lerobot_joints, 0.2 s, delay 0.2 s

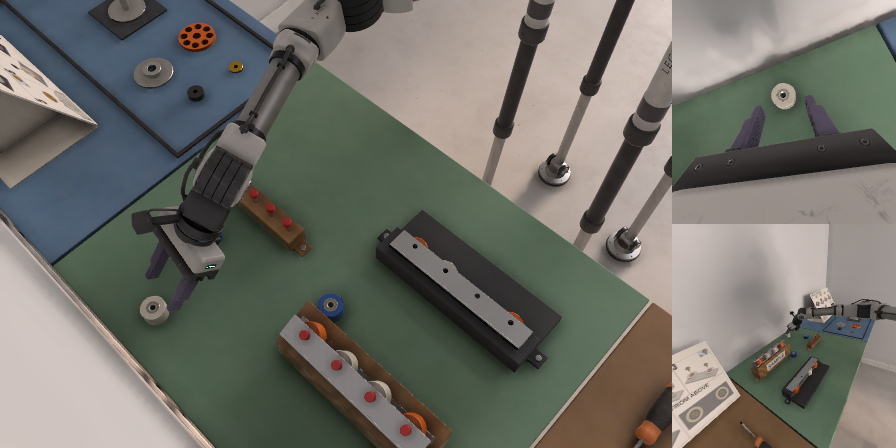R joints 29 83 -92 63 61 -53 -142, 1022 46 58, 62 4 -78, 9 -100 2, 57. Torso joints 633. Base. Camera 990 577 986, -23 -45 -86, -86 51 -4
{"j1.pos": 28.7, "j2.pos": 82.8, "j3.pos": -92.1, "j4.pos": 63.5, "j5.pos": 60.6, "j6.pos": -53.0, "j7.pos": -141.7, "grip.pos": 52, "t1.pos": 633.3, "forward.pos": 0.0, "left.pos": 0.0, "turn_left.pos": 0.0}

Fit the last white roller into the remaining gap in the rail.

{"j1.pos": 23.8, "j2.pos": 79.8, "j3.pos": -91.5, "j4.pos": 53.3, "j5.pos": 61.7, "j6.pos": -48.9, "j7.pos": -146.5, "grip.pos": 52, "t1.pos": 633.3, "forward.pos": -0.1, "left.pos": 0.2, "turn_left.pos": 0.0}
